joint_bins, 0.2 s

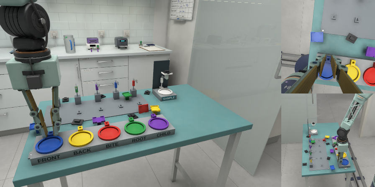R joints 33 21 142 1 17 -33, 413 -243 53, 0 1 -100, -1 -100 -1, 25. Torso joints 72. Base. Camera -153 -353 411, 85 -33 -41, -35 -94 2

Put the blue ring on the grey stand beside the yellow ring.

128 122 125 127 136 129 37 128 128 128 128
